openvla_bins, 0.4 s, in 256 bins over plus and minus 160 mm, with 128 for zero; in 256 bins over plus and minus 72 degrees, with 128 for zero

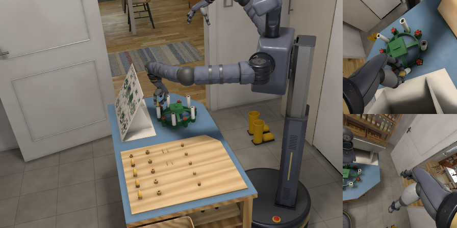R 157 -523 2057, 8 84 54, -93 -13 35, 96, tips 15 -12 123, 21 106 124, 4 106 125, -13 107 122, -28 104 102. L -77 -64 2043, -33 87 36, -86 -12 -50, 12, tips 15 -33 124, 24 -61 125, 6 -60 125, -10 -42 56, -22 -41 51. Base. Camera 1161, -8 -84 -54

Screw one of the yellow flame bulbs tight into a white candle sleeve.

128 128 128 128 128 128 255 128 128 128 128 128 128 128 128 128 128 128 128 128 128 128 128 129 127 134 194 170 0 128 127 128 128 128 128 128 129 128 128 128 128 128 128 128 128 128 128
